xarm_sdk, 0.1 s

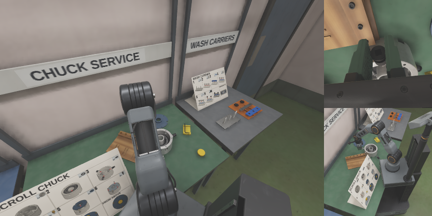R 386 -311 110, -5 -2 -100, 15 -99 1, 21. Base. Head -59 41. Camera -17 93 765, 39 -65 -65, -86 -51 0
arm.set_servo_cartesian([385.9, -311.0, 110.1, 179.2, 2.7, 8.6])
arm.set_gripper_position(190)
base.move(0.0, 0.0, 0.0)
head.move(-59.3, 40.8)

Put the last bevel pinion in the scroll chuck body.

arm.set_servo_cartesian([380.4, -288.7, 105.8, 177.7, 10.6, 16.9])
arm.set_gripper_position(1)
base.move(-0.1, 0.0, 0.0)
